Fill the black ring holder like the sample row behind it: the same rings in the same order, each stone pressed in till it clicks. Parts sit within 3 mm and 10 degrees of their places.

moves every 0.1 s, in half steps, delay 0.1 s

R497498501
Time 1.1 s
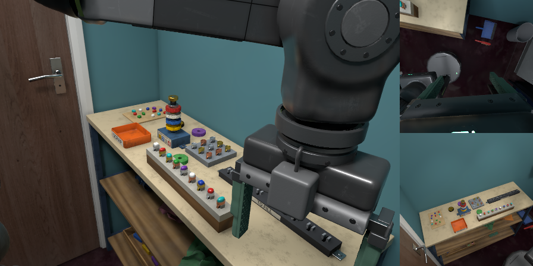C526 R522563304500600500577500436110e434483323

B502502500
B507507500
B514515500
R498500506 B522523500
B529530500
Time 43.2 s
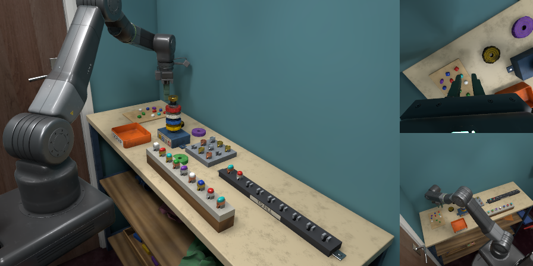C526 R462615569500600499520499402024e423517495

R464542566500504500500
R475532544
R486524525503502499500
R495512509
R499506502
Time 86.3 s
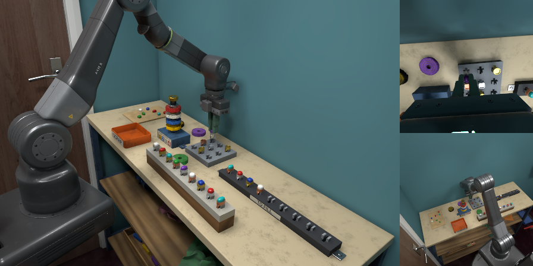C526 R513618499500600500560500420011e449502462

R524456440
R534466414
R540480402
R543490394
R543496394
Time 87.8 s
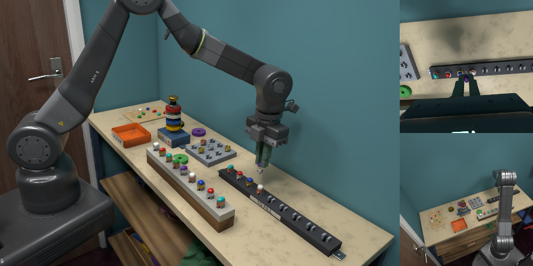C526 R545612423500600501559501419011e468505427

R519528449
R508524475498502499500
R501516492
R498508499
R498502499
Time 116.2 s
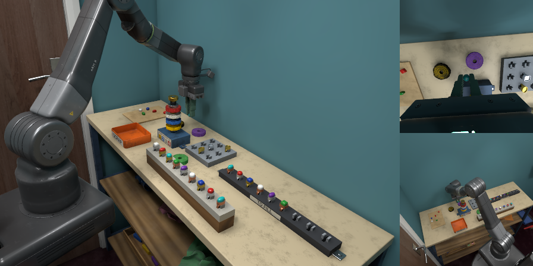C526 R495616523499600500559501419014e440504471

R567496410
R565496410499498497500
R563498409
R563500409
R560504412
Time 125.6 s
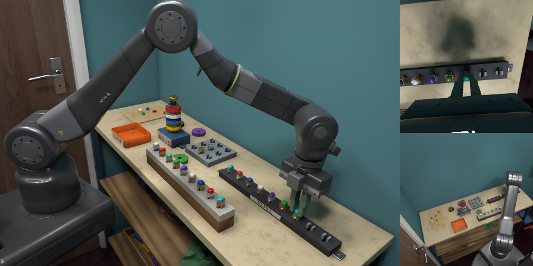C526 R561626397500600500558500419014e483519415

hold
hold
hold
hold
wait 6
R496484499
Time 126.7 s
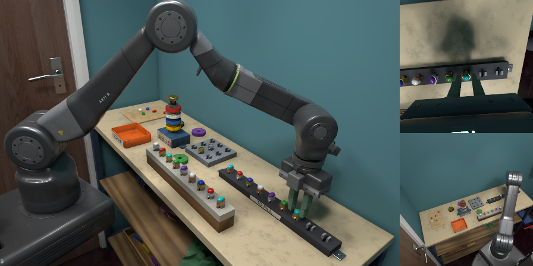C526 R561626397500600500558500419024e483519415

R492470504500500500497
R474460523
R453460548
R435466565
R425476575
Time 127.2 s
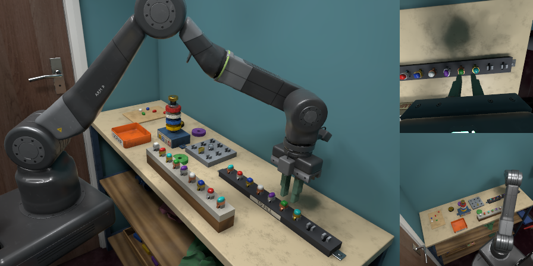C526 R551616408501600500558499419021e474509420

R420482577
R420484579
R420486579
R420490579
R420490579502502501500
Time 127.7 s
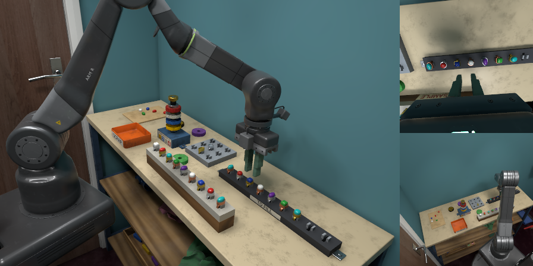C526 R532613427501600500558499419021e458498429

R420488579
R420488579500502500500
R420490579
R420490579499502502500
R420488579501502503500
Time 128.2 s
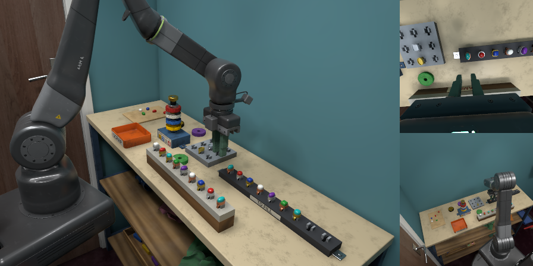C526 R510611448500600499557499418021e442490436

R422488580502502501500
R422488580
R420490579500504500500
R420490579
R422488580502504501500
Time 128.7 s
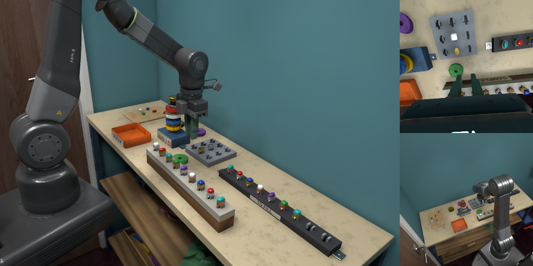C526 R489608470501600499555499416021e428486440

R422488580
R422490580502502501500
R422490580501504503500
R424490580
R427492583500504500500
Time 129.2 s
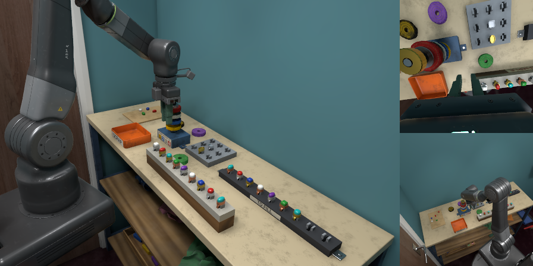C526 R469606491500600500552500415021e418485444

R431496589
R438500593502502501500
R447504598501502503500
R457508602501502503500
R466512605502502501500
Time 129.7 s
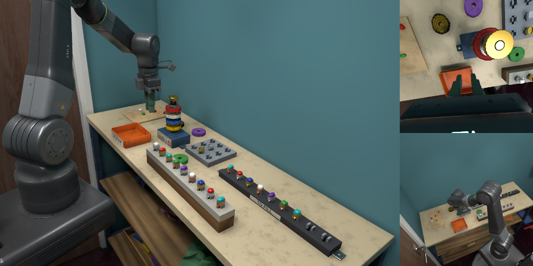C526 R453606516500600499550499413021e414489456

R474516607502504501500
R482520608
R490524608
R497526606
R502528606502502501500
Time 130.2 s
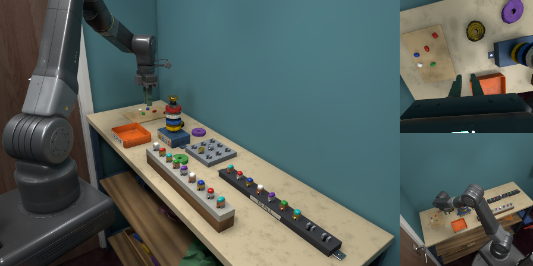C526 R448612546500600499548499412021e415500478

R504530604
R505532602
R502532591
R503530575
R503524549
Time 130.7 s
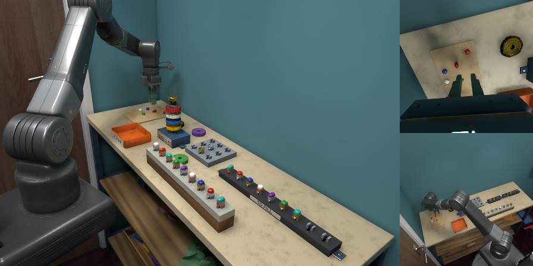C526 R449621571500600499548499412021e417517497

R501518528
R501512511
R501506503
hold
hold
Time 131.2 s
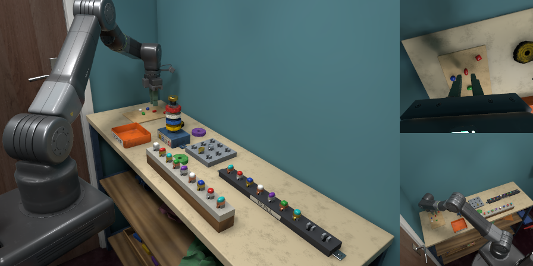C526 R449624576500600500547500412021e417522500

R501498498
hold
hold
hold
R501498496
R502498494
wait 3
R501510498500490500500
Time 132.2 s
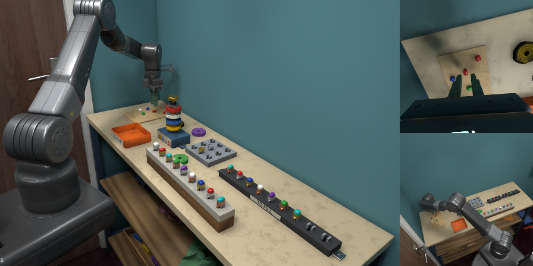C526 R450624575500600500547500412021e418521500

R503520499500480500500
R503526499500484500500
R501524498
R499520497
R499516497
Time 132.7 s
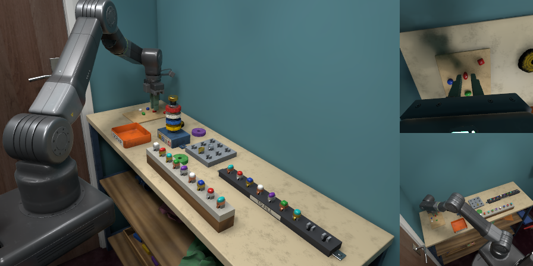C526 R450631575500600500556500417021e418524502

R501510498
R501504498
R501500498
R501498498500500500479
hold
hold
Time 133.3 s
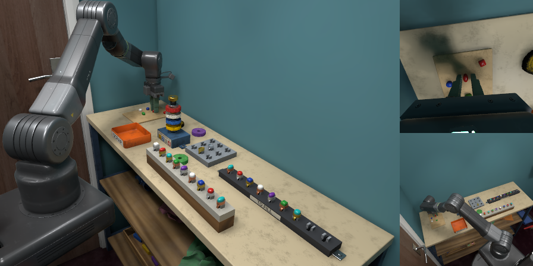C526 R450632576500600500556500417020e418525503

R499498496
hold
hold
hold
R501480498
R504462495
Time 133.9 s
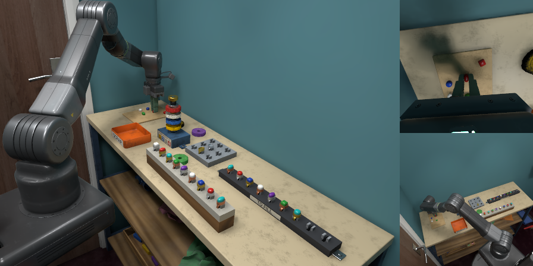C526 R450632575500600499556500417010e418525502

R517444480
R533440462
R555448440
R569466424
R578480416
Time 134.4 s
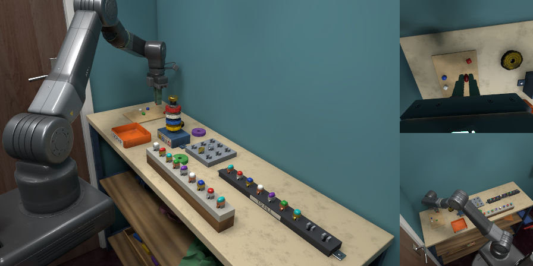C526 R459619566500600500556500417010e423514492

R578488416
R578492416
R578494414501498498500
R575496411
R571496410498498499500
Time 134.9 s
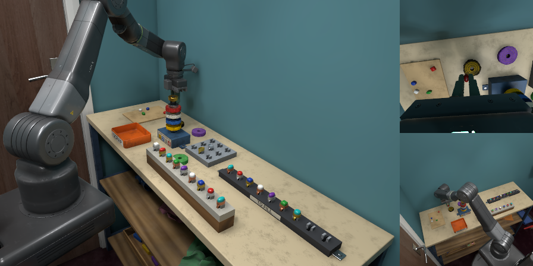C526 R482617541500600501557500418010e433507481

R568496408498498499500
R562496405500498500500
R554496398500498500500
R545496395
R533496391498498499500
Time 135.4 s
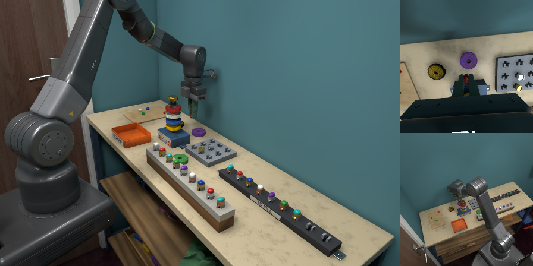C526 R497616518500600500558500418010e440502468

R524496388498496499500
R515498387
R509502387
R505512399
R504520415500498500500
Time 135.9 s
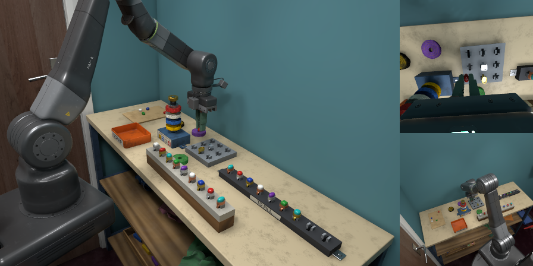C526 R502617486500600500559500420010e442496454

R501522444
R499522470
R497516489
R499508496
hold
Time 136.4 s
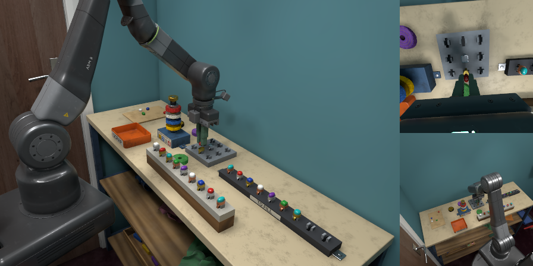C526 R503622478500600500560500420010e444496452

R498500499
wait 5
R496498501
hold
hold
hold
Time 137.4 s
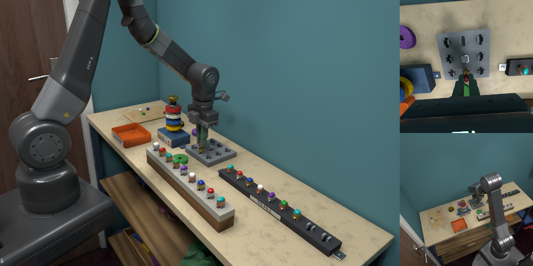C526 R502622478500600500560500420010e444496452

R500510500
R500518500
R499516497
R499506497
R498502499
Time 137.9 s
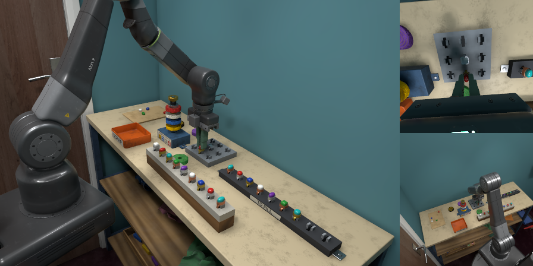C526 R503625478500600500560500420010e446497454

hold
R498500499
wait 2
R498506499
R498512499
R498514499
R498518499
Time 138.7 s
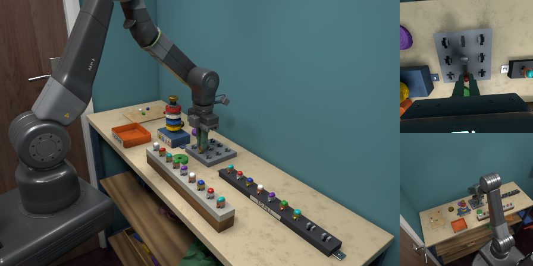C526 R503626478500600500560500420010e446498454

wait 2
R498512499
R498506499
R498500499
R498492499
R498482499
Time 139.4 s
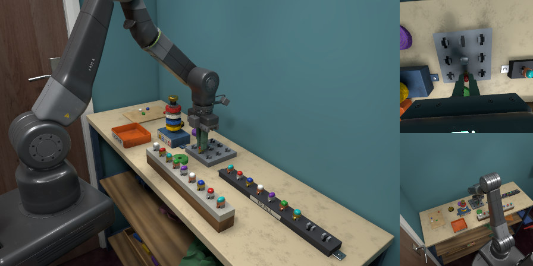C526 R503626478500600500560500420010e446498454

R498476499
R498476499
R498478499
R498486499
hold
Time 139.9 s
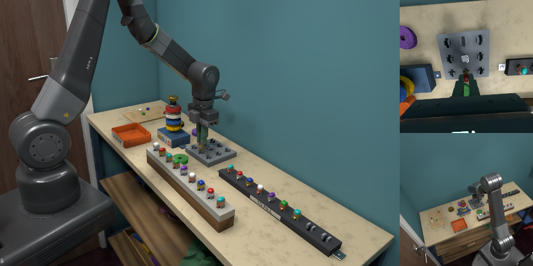C526 R503620478500600500560500420010e443495452

hold
R499482497
R502466494
R514456475
R532456454
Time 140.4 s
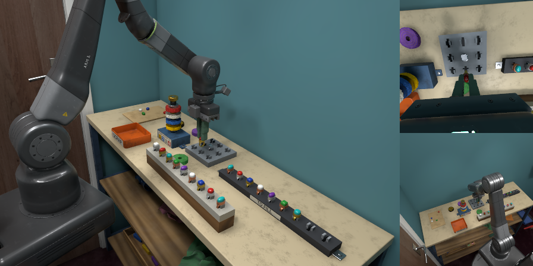C526 R504614476500600500560500420010e441493449

R548466429
R557478415
R561488410
R562494411
R562500411
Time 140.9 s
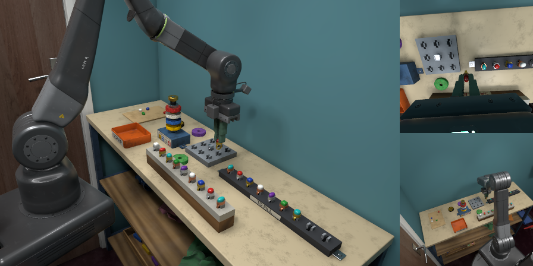C526 R519609455499600500560501420010e448494439

R563500409
R563500409499502497500
R561500410
R560500412
R562500411
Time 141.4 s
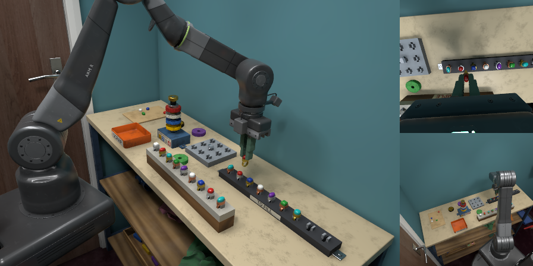C526 R537610431500600500559500420010e460499430

R562500411500502500500
R561500410
R561502410
R561504410
R562508413498502499500
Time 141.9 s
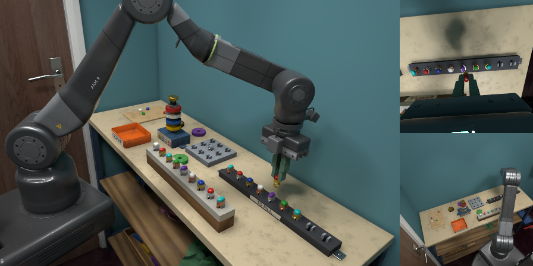C526 R554611407500600500559501419010e473508420

R559512414
R551520426
R541526440
R524528464
R511522480
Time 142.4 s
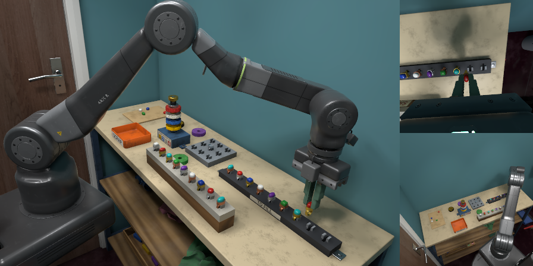C526 R567617389499600500558500419010e485521411

R502514494
R499506497
R498502499
hold
R497498501
R497498501
